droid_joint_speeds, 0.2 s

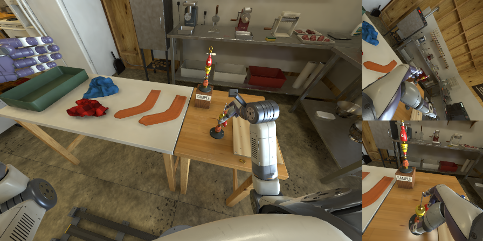R joints 9 18 17 130 17 -94 48, 509 -341 945, 36 35 -86, 73 -68 4, 58, tips 15 -2 125, 15 97 126, 7 44 75, -10 40 66, -21 39 59. L joints 48 21 17 119 83 -92 93, 480 182 1299, -4 -100 7, -98 5 20, 96, tips 15 12 123, 21 -106 124, 4 -106 125, -13 -107 122, -28 -104 102. Torso joints 675. Camera 128 -22 1387, 66 -19 -73, -27 -96 0

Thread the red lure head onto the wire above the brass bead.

[0.02, 0.09, 0.43, -0.11, 0.38, 0.01, -0.12, 0.55, 0.001, 0.021, 0.002, 0.000, -0.024, 0.004, 0.000, 0.000, 0.000, 0.000, 0.000, 0.000, 0.000, 0.000, 0.000, 0.00, 0.00, -0.01, -0.02, -0.01, 0.01, -0.01, 0.00, 0.000, 0.000, 0.000, 0.000, 0.000, 0.000, 0.000, 0.000, 0.000, 0.000, 0.000, 0.000, 0.000, 0.000, 0.000, -0.001]
